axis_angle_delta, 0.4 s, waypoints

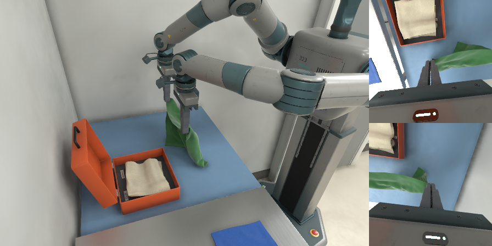R 572 -378 209, 0 0 -100, -20 -98 0, 3. L 623 -134 210, 0 0 -100, -21 -98 0, 4. Base. Camera 1009 497 749, -43 -70 -57, -86 51 2

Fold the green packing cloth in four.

right position: 4.7 0.2 5.3; rotation: 0.00 0.03 1.00 8.3; gripper: 0.1
left position: 1.1 0.8 5.3; rotation: 0.03 -0.01 1.00 8.4; gripper: 0.6
base: 0.0 0.0 0.0
